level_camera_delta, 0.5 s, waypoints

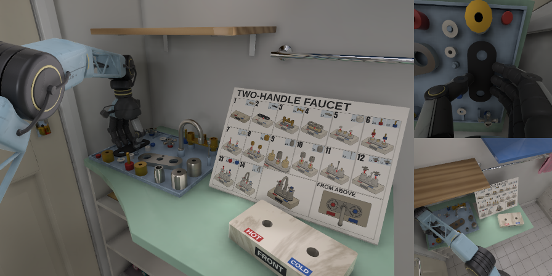R -298 397 878, 0 100 0, -83 0 56, 37, tips 0 -32 176, 30 28 178, 0 28 178, -30 28 178. Camera 1250, 0 40 92, 100 1 0

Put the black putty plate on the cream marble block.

R501501499500500500485t500519494i500489497m500488497r500488497
